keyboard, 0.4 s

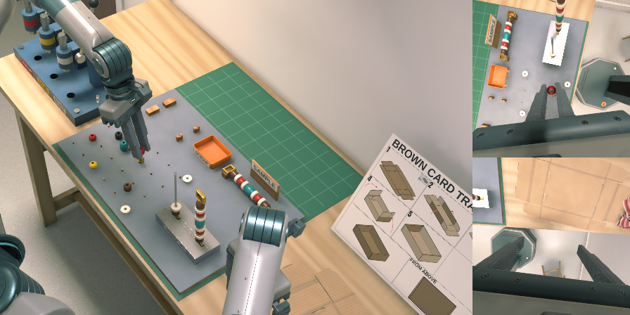R 97 1207 715, 0 100 0, 55 0 -84, 128. L -160 1286 1196, 21 97 -13, -53 0 -85, 20. Base. Camera 1480, 4 74 68, 100 -5 0

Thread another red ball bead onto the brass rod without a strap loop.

L> d60 r29 s51 x20
